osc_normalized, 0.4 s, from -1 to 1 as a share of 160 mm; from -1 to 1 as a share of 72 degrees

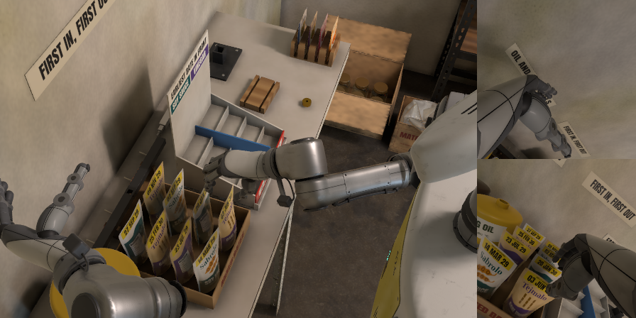R 487 -249 212, 30 2 -95, 95 6 30, 48, tips 13 19 134, 25 83 136, 7 83 135, -11 83 132. L 620 93 640, 43 -90 2, -88 -42 24, 104, tips 9 10 133, 25 -112 135, 7 -113 135, -11 -113 131. Base. Camera 199 436 1294, 21 -57 -79, -94 -35 0

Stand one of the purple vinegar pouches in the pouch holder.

[0.004, 0.013, -0.009, 0.001, -0.009, -0.026, 0.08, 0.000, 0.000, 0.000, 0.000, 0.000, 0.000, 0.000, 0.000, 0.000, 0.000, 0.000, 0.000, 0.002, -0.003, -0.001, 0.000, 0.000, 0.000, -1.00, 0.000, 0.000, 0.000, 0.000, 0.000, 0.000, 0.000, 0.000, 0.000, 0.000, 0.000, 0.000, 0.000, 0.000, 0.000]
